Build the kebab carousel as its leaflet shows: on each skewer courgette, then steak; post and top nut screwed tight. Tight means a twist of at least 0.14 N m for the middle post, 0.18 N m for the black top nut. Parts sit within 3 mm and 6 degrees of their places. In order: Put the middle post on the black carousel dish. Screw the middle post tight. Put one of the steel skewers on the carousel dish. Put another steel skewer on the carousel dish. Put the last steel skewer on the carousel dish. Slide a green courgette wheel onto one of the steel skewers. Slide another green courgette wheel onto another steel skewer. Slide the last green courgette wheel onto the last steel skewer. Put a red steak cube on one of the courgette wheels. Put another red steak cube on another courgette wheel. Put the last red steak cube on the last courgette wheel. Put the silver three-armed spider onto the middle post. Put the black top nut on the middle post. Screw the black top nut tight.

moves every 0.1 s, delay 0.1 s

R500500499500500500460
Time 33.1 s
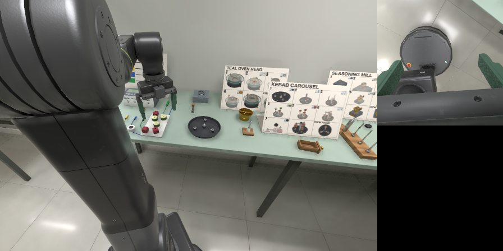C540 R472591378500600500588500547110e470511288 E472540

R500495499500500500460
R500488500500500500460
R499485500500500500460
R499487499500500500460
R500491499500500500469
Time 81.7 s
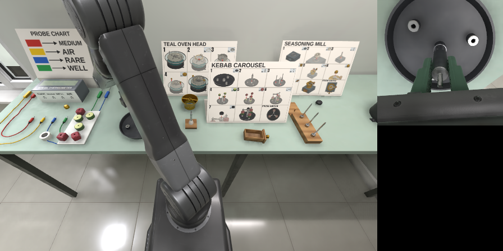C550 R437645389500600500571500430021e465522331 E500550

hold
R502500499500505500500
R502500499500510500500
hold
hold
R501500499500502500500
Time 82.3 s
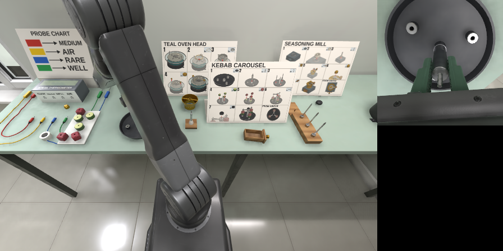C550 R437645389500600500566500425021e466521330 E500550

hold
R501500499500502500514
R501500499500502500509
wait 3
R501499500
hold
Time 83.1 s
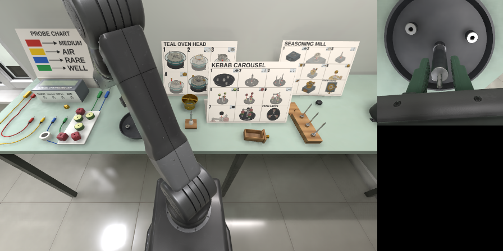C550 R437646389500600500565500424030e465522331 E500550

hold
hold
R501487499
R502474499500500500492
R506466499
R513464498
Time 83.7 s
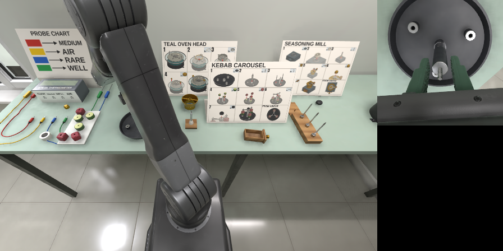C550 R437638389500600500565500424030e470518326 E500550

R529473497
R545486495
R553493495
R554494494
R553495494
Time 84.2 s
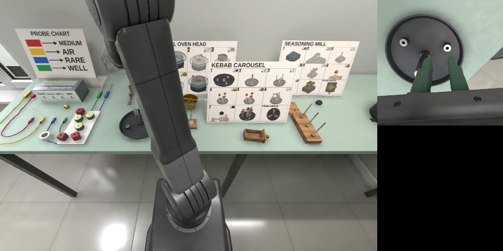C550 R457628387500600500564500424022e483513318 E500550

R553496494
R554496494
R554496494
R554496495
R554496495
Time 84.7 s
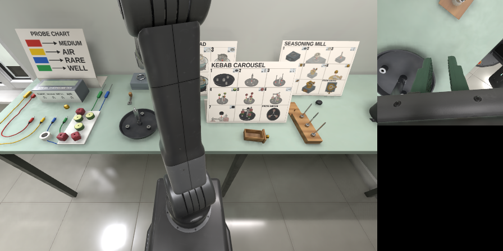C550 R486626384499600500564500424022e493510311 E500550

R554495495
R554496494
R553496494
R553496495
R554496495
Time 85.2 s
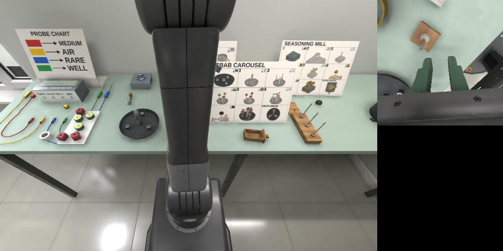C550 R515624381499600500564500424022e499510309 E500550

R554496495
R554495495
R554496495
R554496495
R553496495
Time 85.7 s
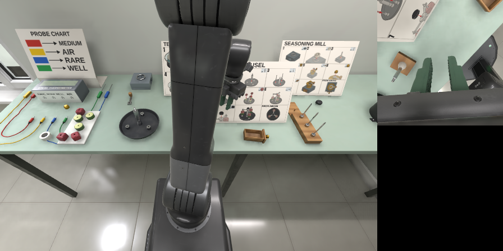C550 R544621378499600500564500424022e507511313 E500550

R553496495
R554496495
R554496495
R553496495
R553496495
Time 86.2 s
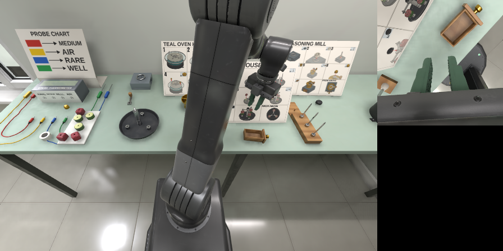C550 R573619375499600500564500424022e518514320 E500550

R553496495
R553495494
R552495494
R552496494
R552496495
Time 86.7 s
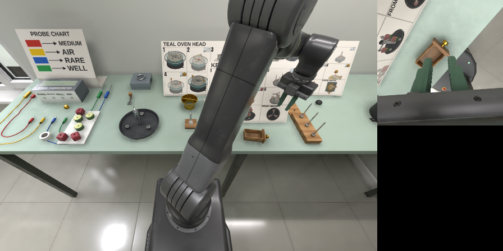C550 R602617372499600500565500424022e535521326 E500550

R552495494
R551495494
R551495494
R551496494
R549498494
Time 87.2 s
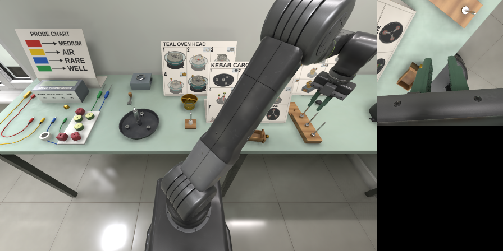C550 R631615369499600499564500424022e553532331 E500550

R544500495
R529507497
R514513498
R504509499
R500502499
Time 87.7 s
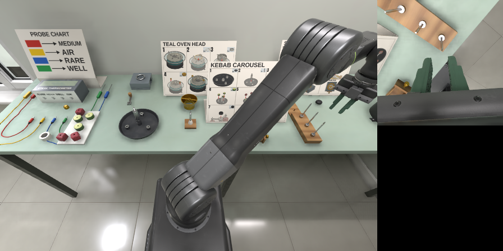C550 R648618367499600499564500424022e564542333 E500550

hold
hold
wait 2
R498499499
R497499499
hold
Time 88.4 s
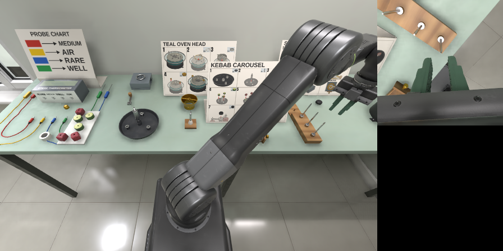C550 R648619367500600499564500424022e563541333 E500550

hold
hold
R498510498
R498521497
R497530496
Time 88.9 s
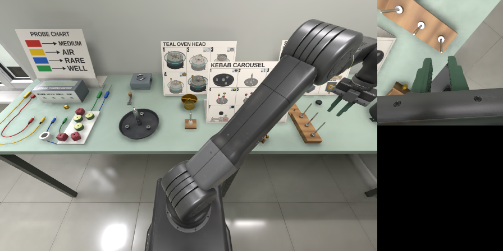C550 R647623367500600499564500424022e564542333 E500550

R497533496
R498532497
R499529499
R499527499
R498526499
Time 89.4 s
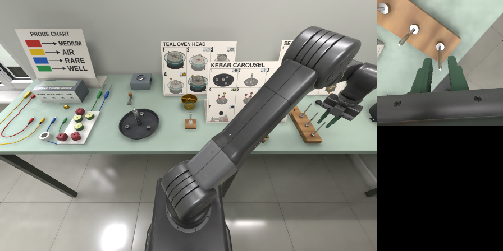C550 R647641366500600499564500424022e567546335 E500550

R498523499
R499518499
R499510499
hold
hold
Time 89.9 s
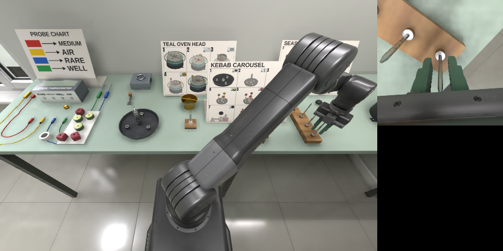C550 R646649366500600499564500424022e569548336 E500550

hold
R500499500501500500478
hold
R499499499
hold
hold
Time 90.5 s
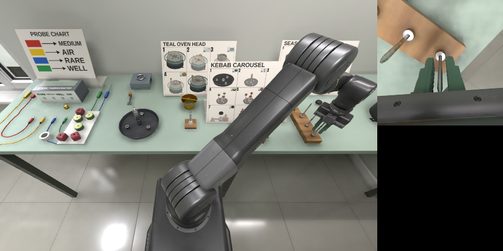C550 R646649366500600500564500424005e569548336 E500550

hold
R499497500
R496487500
R490476501
R476469503500499500500
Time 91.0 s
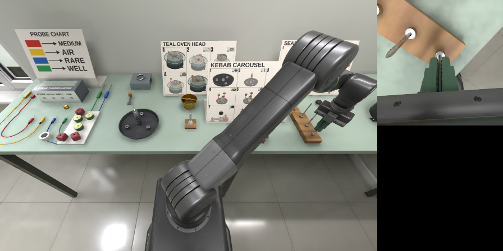C550 R645644366501600500564500424005e566545335 E500550

R462467506
R456468507
R454470507
R453470507
R452470508500499500500
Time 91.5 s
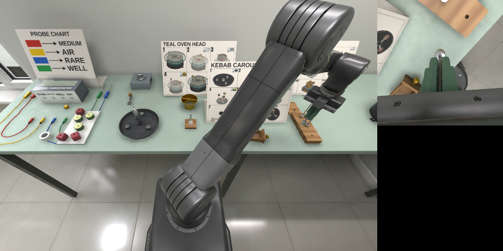C550 R623627370501600500565500424005e548529331 E500550

R452470508
R453471507
R453472507500499501500
R451474508
R449476508
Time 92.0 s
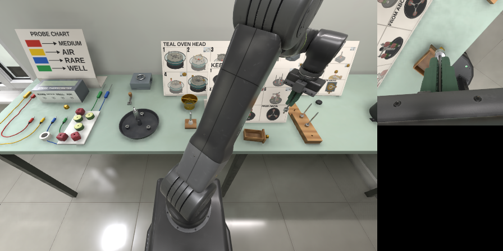C550 R597612375501600500566500425005e528518324 E500550

R449479509
R448483509
R447487509500499501500
R446490509
R445493509
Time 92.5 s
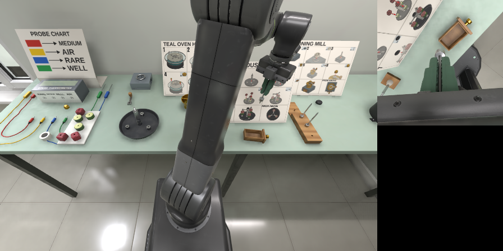C550 R569604381500600500567500426005e512512315 E500550

R445496509500499500500
R445498509
R445499510
R445499510
R445500509500499501500
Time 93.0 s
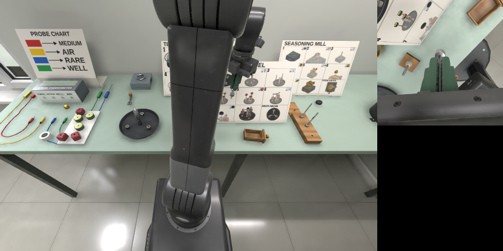C550 R539603386501600500568499426005e503510308 E500550

R445500509
R445501510
R445503510
R446506510
R446509510500499501500
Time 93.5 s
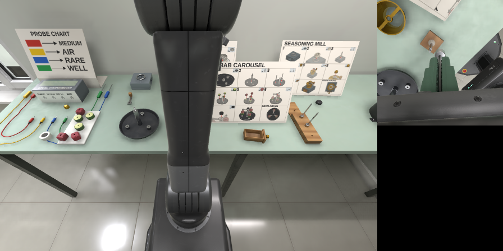C550 R509604391501600500568499427005e498509307 E500550

R447512510
R448515510
R448518510
R449520510500499501500
R450522509
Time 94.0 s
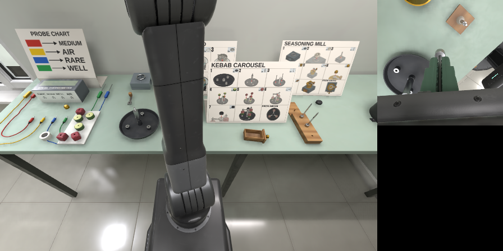C550 R481613397501600499569499428005e491511316 E500550

R451524509
R451525509
R451525509501499500500
R451525509
R452525509
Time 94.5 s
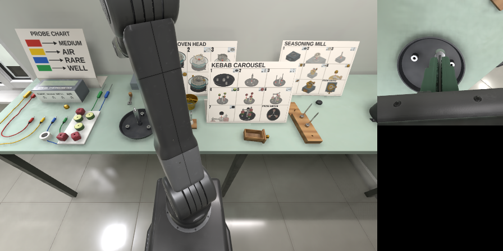C550 R454626401501600500570499429005e478517328 E500550

R455526509500499501500
R460526508
R474524505
R488520502
R497512500
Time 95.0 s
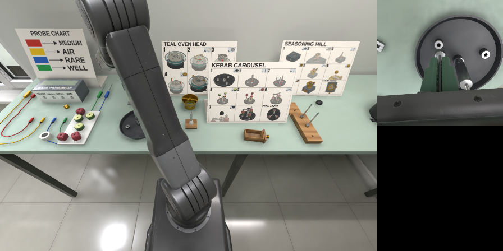C550 R437639405501600500571499429005e466525337 E500550

hold
hold
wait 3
R503499499
hold
hold
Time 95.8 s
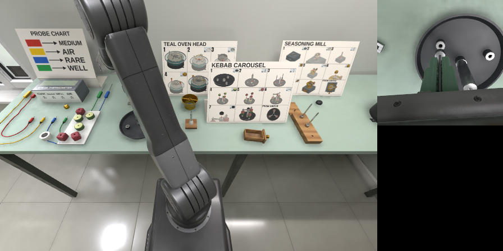C550 R437640405500600500571500429005e466525338 E500550

hold
R501500500
R501502500
R502504499
R502504499
R501503499
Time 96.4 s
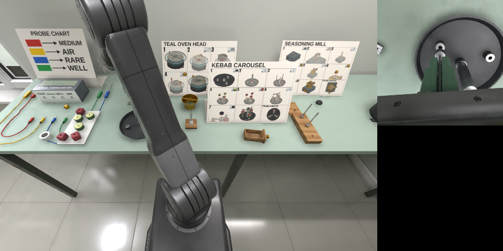C550 R438642405501600500571499429005e465526338 E500550

R501504499
R501504499
R501504500
R501504499
R501504499
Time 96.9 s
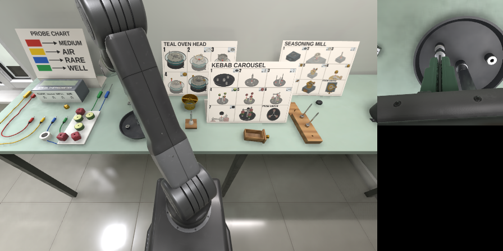C550 R438645405500600500571500429005e464526340 E500550

R501504499
R501505499
R501504499
R501504499
R501504499
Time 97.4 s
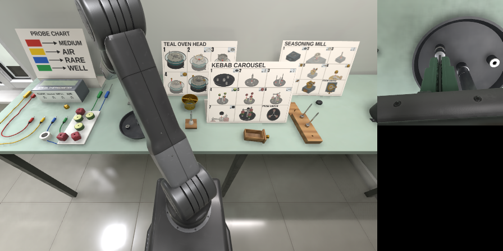C550 R438647405500600500571500429005e463528341 E500550

R501504499
R501503499
hold
hold
R501501499500500500518
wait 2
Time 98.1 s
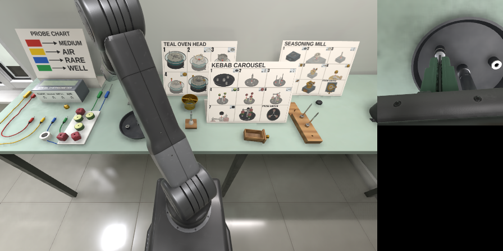C550 R437649405500600500571500429005e463528342 E500550

hold
hold
hold
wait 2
R501486499
R501472499
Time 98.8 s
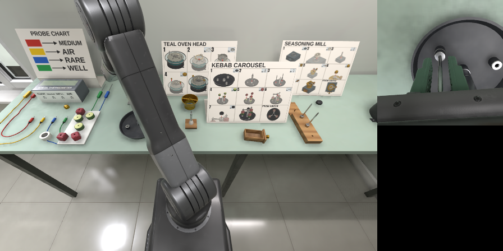C550 R438649405501600500571499429023e463527341 E500550

R501462499
R502457499
R507453499
R515455498
R532472496
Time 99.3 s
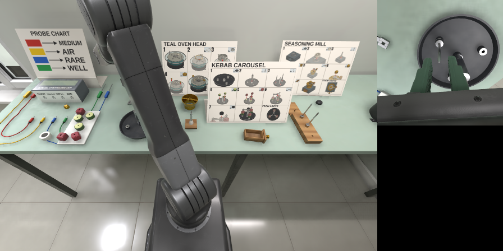C550 R439627405500600500571500429023e472520331 E500550

R548490494
R556498493
R557499493
R556500493
R556500493
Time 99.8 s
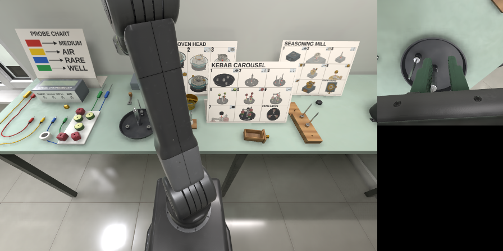C550 R466622402500600500571500429023e484515325 E500550

R556499493
R556499493
R556500493
R556500494
R556500494
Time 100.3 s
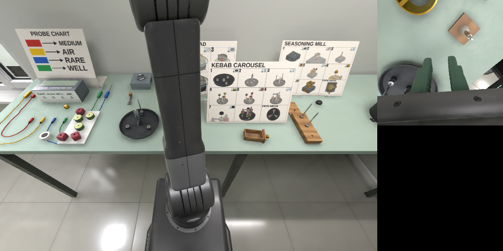C550 R496622398500600500571500429023e494513321 E500550

R556499493
R556499493
R556500494
R556500494
R556500494
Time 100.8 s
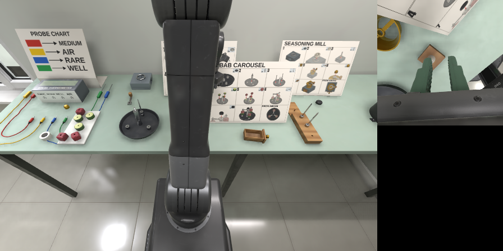C550 R526622395500600500571500429023e503513322 E500550

R555500494
R555500494
R556499494
R556499494
R556500493
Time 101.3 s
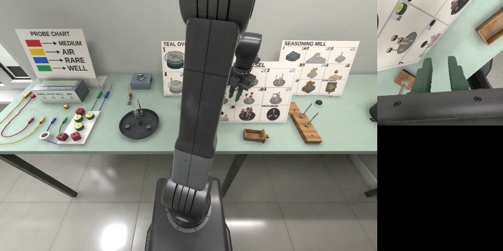C550 R557622391500600500571500429023e514515326 E500550

R555500493
R555500494
R555500494
R555499493
R555499493
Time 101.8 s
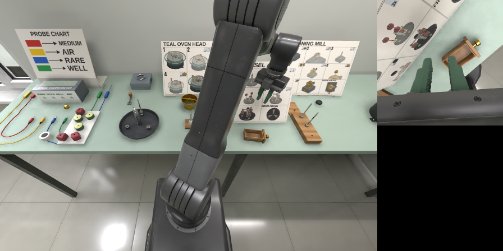C550 R587622388500600500571500429023e529521332 E500550

R554499493
R554500493
R554500493
R554499493
R554499493
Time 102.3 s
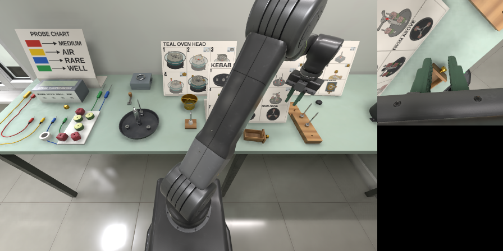C550 R617622384500600500571500429023e547532337 E500550

R554500493
R552501493
R547503494
R531509496
R515514497
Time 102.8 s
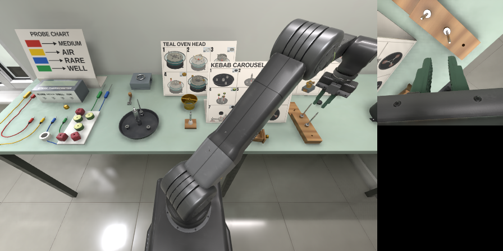C550 R645624381500600500571500429023e564547340 E500550

R504509499
hold
R498499499
hold
R499501499
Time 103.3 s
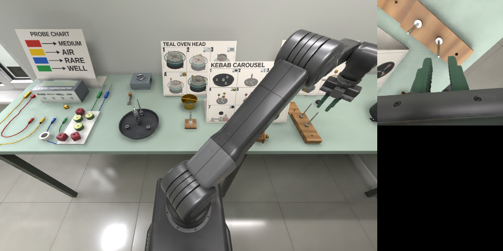C550 R647627380500600500571500429023e566548341 E500550

R499509500
R498518500501500500500
R498524500
R499527499
R499527499
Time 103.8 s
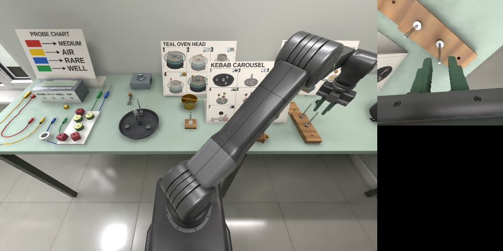C550 R647636381500600500571500429023e567551342 E500550

R499526499
R499522499
R499518499
R499509499
hold
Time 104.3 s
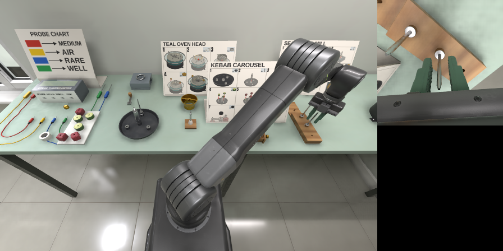C550 R647648381500600500571500429023e569555343 E500550

hold
R499499499
hold
R498499499
R497499499
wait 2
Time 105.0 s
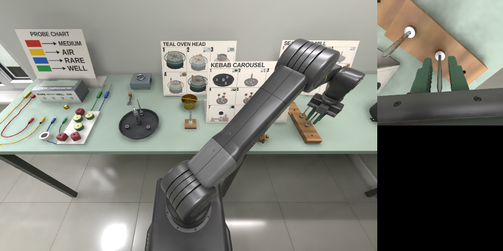C550 R646649381500600500571500429023e569554343 E500550

hold
R499499499500500500477
hold
hold
hold
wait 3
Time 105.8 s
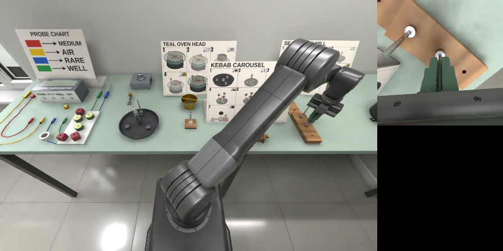C550 R646649381500600500571500429005e569554343 E500550

hold
R498492498
R495481497
R488469494
R475462488
R467459484
R463460483
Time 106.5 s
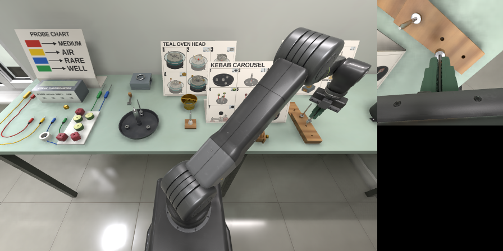C550 R639635377500600501571500429005e559541337 E500550

R460463484
R456467485
R453472487
R450476489
R447481492
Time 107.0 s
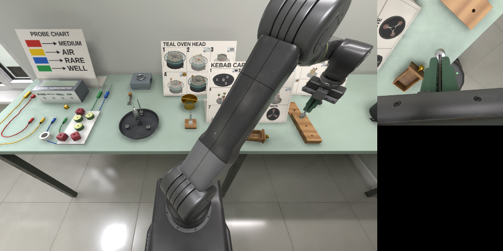C550 R616618370501600501571500429005e539523326 E500550

R445487494
R444492496
R443496498
R443498499
R443499499
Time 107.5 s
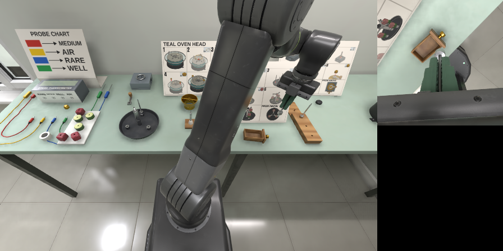C550 R587613368501600500571500429005e519513315 E500550

R444499500
R443499500
R443499500
R444499500
R444499500
